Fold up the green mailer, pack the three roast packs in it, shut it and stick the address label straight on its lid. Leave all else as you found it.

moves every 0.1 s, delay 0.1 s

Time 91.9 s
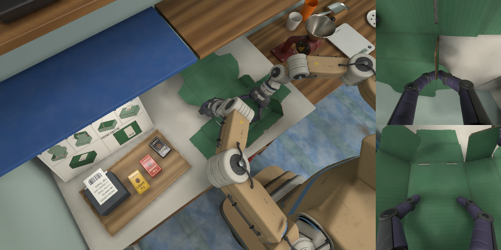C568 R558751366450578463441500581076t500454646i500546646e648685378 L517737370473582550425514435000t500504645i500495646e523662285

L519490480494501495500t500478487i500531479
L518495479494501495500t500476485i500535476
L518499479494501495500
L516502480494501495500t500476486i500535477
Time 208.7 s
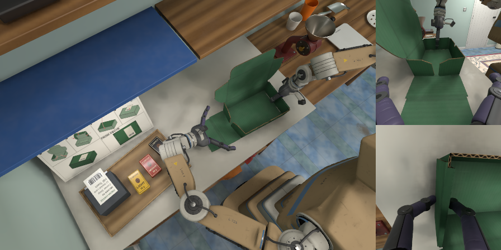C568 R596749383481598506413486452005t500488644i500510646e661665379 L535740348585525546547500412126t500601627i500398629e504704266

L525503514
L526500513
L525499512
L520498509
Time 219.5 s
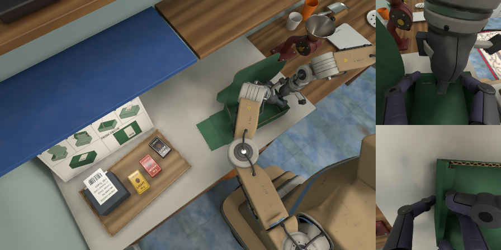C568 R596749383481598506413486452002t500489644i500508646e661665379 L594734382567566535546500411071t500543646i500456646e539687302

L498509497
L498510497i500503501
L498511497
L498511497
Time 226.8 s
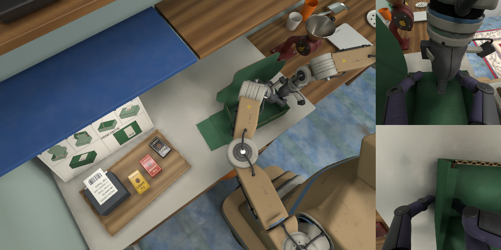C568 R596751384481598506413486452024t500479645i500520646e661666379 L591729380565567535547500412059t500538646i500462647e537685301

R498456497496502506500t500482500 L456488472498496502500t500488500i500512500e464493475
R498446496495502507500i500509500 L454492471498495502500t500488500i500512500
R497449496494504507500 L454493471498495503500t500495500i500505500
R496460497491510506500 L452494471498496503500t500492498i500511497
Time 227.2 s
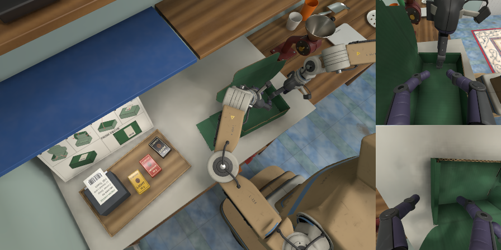C568 R595735383474596502414477455078t500452646i500547647e667659379 L572723370561570538553500415029t500523646i500477647e521682290

R496475497487517503500 L452494472500499504500t500496500i500505500
R496487497485520501500 L454496474504504508500t500492498i500511497
R496492498485521501500 L455498474507509512500t500484493i500522490e484486474
R497495498486521500500 L460501477509513513500t500497499i500504499e488483476
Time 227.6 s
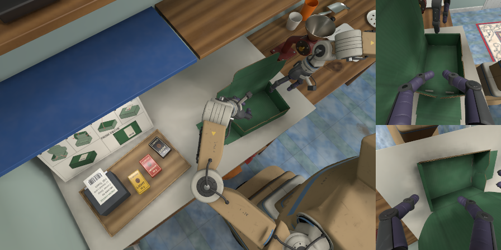C568 R593723381467594492408466480080t500451646i500548647e670657378 L551721359555573541554506416014t500516645i500485646e510680277

R497496497486521500500 L466502481511516514500t500506503i500493504e492487481
R497497497486521500500 L470503484512518515500i500489505e494491485
R498499498485521500500 L474503486512518515500t500505502
R498499498485521500500 L477503488512518514500
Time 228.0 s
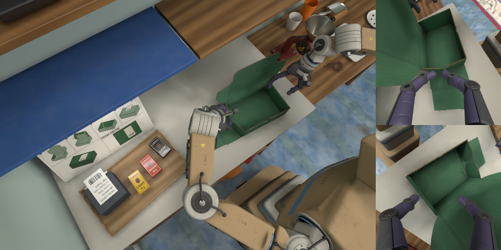C568 R591721380463591482408467522080t500451646i500548647e671662381 L533723350548577542526533409013t500516646i500486646e504674265

R497500497486521499500e502509504 L479504489512518514500
R497500497486520499500 L480504489512518514500
R497501497486520500500 L480504489512518514500
R496502497486521500500 L480504490512517514500
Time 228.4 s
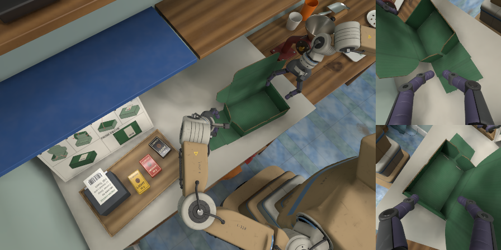C568 R589721380458587476418475552080t500451646i500548647e672665382 L525725346544579543497549413016t500516646i500484646e502674260

R495503496486521500500 L480506489512517514500
R493506495486521500500 L479513488512518514500
R491511493486520499500 L479521489511517513500
R485522491489515500500 L484535492507511509500
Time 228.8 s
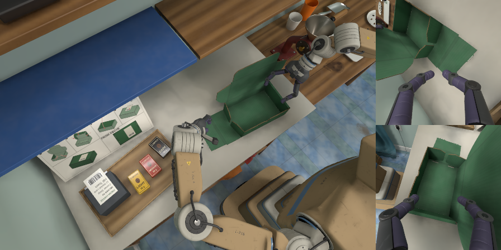C568 R586723378450582473439489579080t500451646i500548647e674672385 L515728342539579547464560429016t500516646i500484646e500674254

R479533488493511500500 L491543494504505504500
R477539486496506500500 L497529497
R478537487e480521497
R486525491e485511498 L501499499
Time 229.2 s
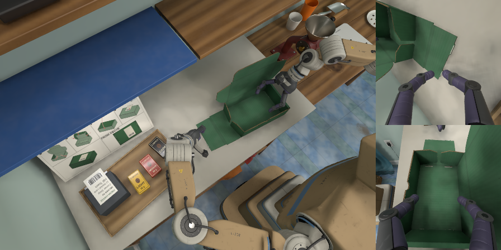C568 R577736374446579472454501589080t500451646i500548647e670683386 L510743339538579548452562438016t500516646i500484646e498682251

R495510496e492506499
R500502498e497503499
hold
hold
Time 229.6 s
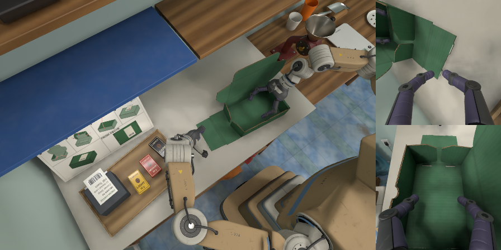C568 R573743371446579472454501589080t500451646i500548647e666686385 L510743339538579549452562438016t500516646i500484646e498682251

hold
hold
hold
R503498500 L502498500
L503498501
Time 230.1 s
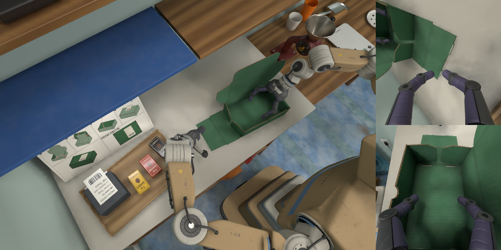C568 R573743371446579472454500589080t500451646i500548647e666686385 L510744339538579549452562438016t500516646i500484646e498682251

hold
R502499500
hold
hold
R497508496 L503503500
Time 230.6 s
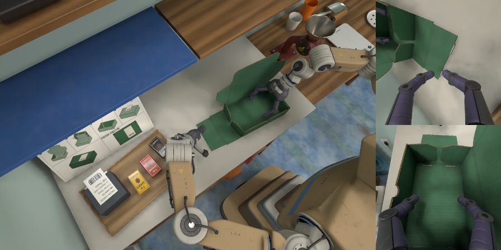C568 R574743372446579472454500589080t500451646i500548647e667686386 L510743340538579549452562438016t500516646i500484646e498682251

R494517494 L504507500
R496518496 L504510500
R499514498 L504509500
R501512499 L506509501
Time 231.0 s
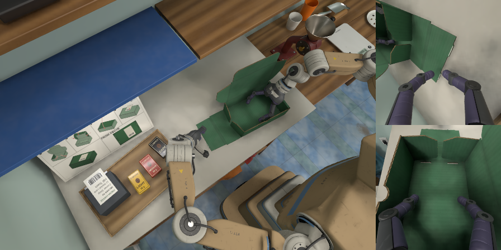C568 R571751370446579472454500589080t500451646i500548647e664691385 L511748340538579549452562438016t500516646i500484646e498684251

R502510499 L508507502
R502510499 L510504503
L510500505
L507496504
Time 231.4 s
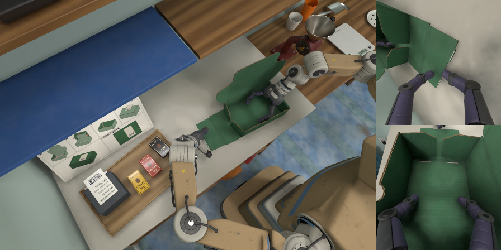C568 R571751370444578472454499589080t500451645i500548646e665692385 L514750341538579549452562438014t500515645i500484646e498685252

Rt500501501 L505493503t500501501
L505490502500500500500
L503489500
L496492497t500496499
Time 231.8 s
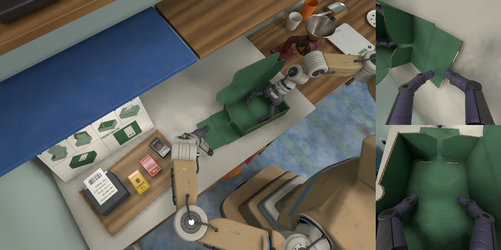C568 R571751370445578472454500589081t500450646i500547646e665692385 L515747342537579549452561437020t500520647i500484646e498684253

Rt500502501 L490498494t500495498
Ri500501502 L493506496t500498499
Rt500502501 L501511499
L508508503t500501500
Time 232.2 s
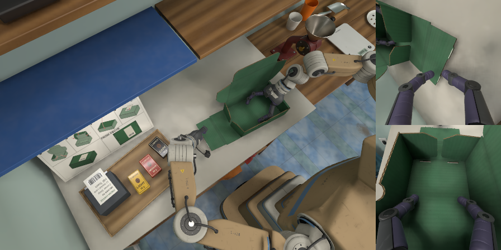C568 R571751370445578471454500589080t500451646i500548646e665692385 L512748340538579549452562437015t500516646i500484646e498684252

L510501505
Rt500502500 L508495504
L506492502t500501501
Rt500503500 L505488502
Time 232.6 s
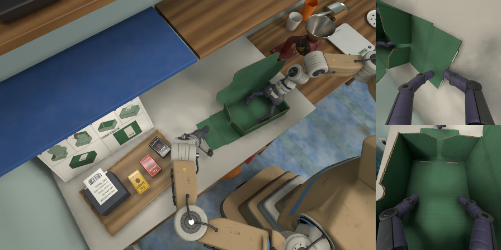C568 R571751370444578472454499589080t500451646i500548647e665692385 L515749342537579549452561437018t500518646i500484646e498686253

L507485502
Ri500502501 L509483503t500496499
R502510499 L512483505
L516483507t500493498
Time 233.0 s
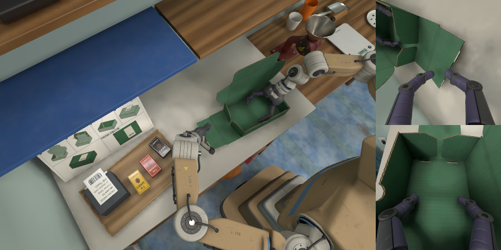C568 R571751370444578472454499589080t500451646i500548647e665692385 L516743343537579549452561437021t500522647i500484646e499683253

L519486508t500491498
Rt500504501 L523488510t500490498
L525493511t500491498
L525498512
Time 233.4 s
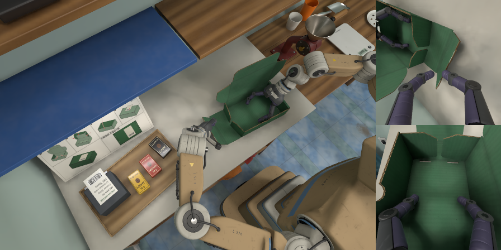C568 R571751370445578472454499589080t500451646i500548647e665692385 L522736345537579549452561437011t500512644i500484646e500680256

L518499510t500502502
L500494500t500503502e501495499
L483492490t500503501
L475498486t500503501
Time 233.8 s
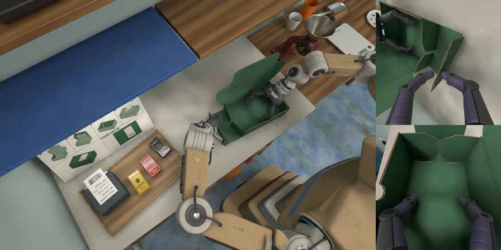C568 R571751370444578472454499589080t500451646i500547647e665692385 L525735347538579548452561437012t500513646i500484646e501679258

Ri500503500 L474506486t500502500
L479514489t500502500
Rt500504500 L485517491
Rt500504500 L493514495
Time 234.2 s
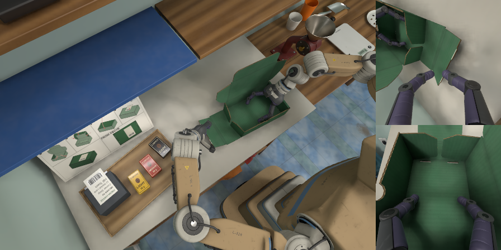C568 R571751370445578471454500589080t500451646i500548646e665692385 L515740342538579549452562438015t500516646i500484646e499680253

L497509498
Rt500504500i500502501 L500504499
hold
hold
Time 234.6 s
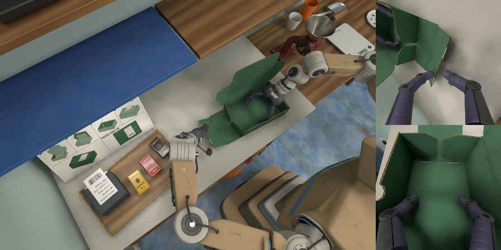C568 R571751370445578471454500589080t500451646i500548646e665692385 L514743341538579549452562437016t500517646i500484646e498683252

hold
L503507501
L506514502
Ri500502502 L515510507
L524503512
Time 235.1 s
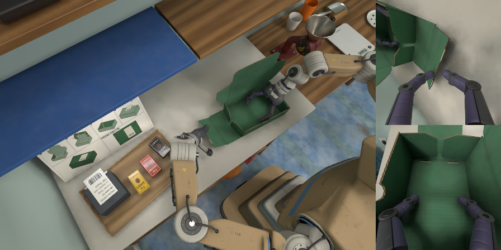C568 R571751370445578472454500589080t500451646i500548646e665692385 L514746341538579549452562437016t500517646i500484646e498684253

L526502513
L524502511
L518494508
Rt500505501 L514483506t500499500
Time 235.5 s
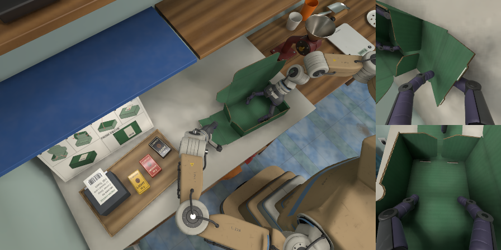C568 R571751370444578472454499589080t500451646i500548647e665692385 L524748346538579548452561437016t500517646i500484646e499686257

L512477506e504487507
L513477507e504486508
L516478508t500497499e504488509
L519480509t500496499e506489511
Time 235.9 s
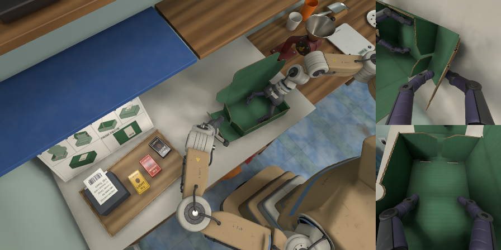C568 R571751370444578472454499589080t500451646i500548647e665692385 L529740349537579549452561437018t500519647i500484646e501681260

Rt500505500 L521482510e507491513
Ri500502500 L518484509
L501479500t500497500
L482473490
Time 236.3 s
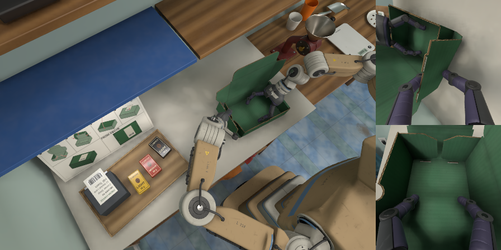C568 R571751370444578472454499589080t500452646i500548647e665692385 L537732353537579549452561437016t500516646i500484647e503677264

L470475483501504502500
R502510499 L465484480502508505500t500499499
L463497478502512508500t500500499
L465510479503516509500t500502500
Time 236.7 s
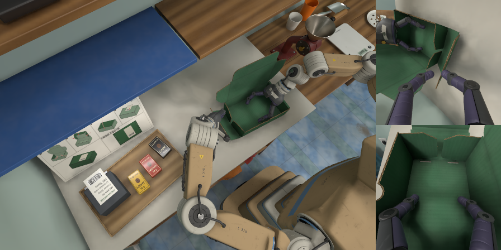C568 R571751370444578472454500589080t500452646i500548646e665692385 L525723347537579548446561441014t500514646i500484647e502672258

L469520481503516509500
L474526484502513509500
L486534491501508506500
Ri500501501 L498539497501504503500e497516500
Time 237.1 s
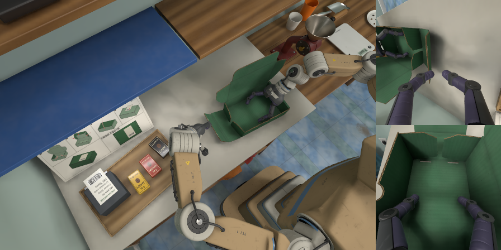C568 R571751370445578472454500589080t500452646i500549646e665692385 L510733338537583543426554459015t500516646i500484647e500675255

L503525500
L502508500
Ri500501502
hold
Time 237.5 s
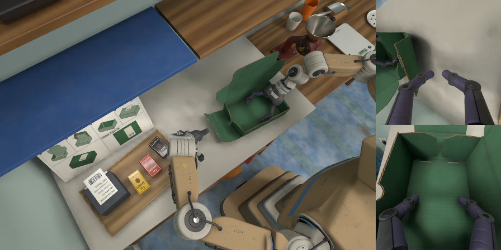C568 R571751370445578472454500589080t500452646i500548646e665692385 L511742338537583542425553461016t500516646i500484647e500677254

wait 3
Ri500501501
L500499500
hold
L501499500
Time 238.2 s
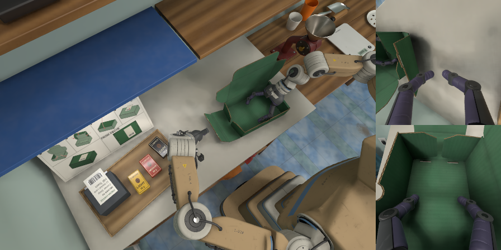C568 R571751370444578472454499589080t500451646i500548647e665692385 L510742338537583542425553461016t500516646i500484647e500677254

hold
L507499503t500513500i500488500
L517499508t500515500i500486500
L525496512t500512500i500488500
L528491514499500501500
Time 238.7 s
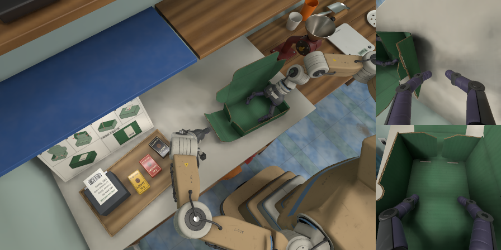C568 R571751370444578472454499589080t500451646i500548647e665692385 L514742340537583542425553461033t500526646i500476647e500678255

Ri500501500 L528486514499500502500i500497500
L529482514499500502500i500498500
L529482514499500503500i500498500
L530484515498500503500i500498500
